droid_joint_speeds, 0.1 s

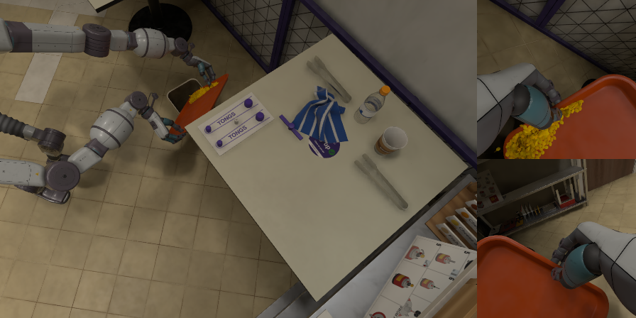R joints 85 -11 -88 65 -4 -91 168, 753 317 488, 63 36 -69, 38 -91 -13, 0, tips 21 55 151, 33 75 153, 9 74 153. L joints 71 43 -34 16 135 -44 10, 774 698 362, 58 -74 -35, -46 -65 61, 0, tips 22 -56 151, 33 -75 154, 8 -74 153. Torso joints 239. Base. Camera 1148 -232 1884, -6 33 -94, 96 27 3

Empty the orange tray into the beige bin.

[0.01, -0.03, -0.08, -0.01, -0.13, -0.06, 0.03, 1.00, 0.000, 0.000, 0.000, 0.000, 0.000, 0.000, 0.000, 0.000, 0.000, 0.21, -0.20, 0.22, -0.59, 0.15, -0.32, -0.48, 1.00, 0.000, 0.000, 0.000, 0.000, 0.000, 0.000, 0.000, 0.000, 0.000, 0.000, 0.000, 0.000, 0.00]
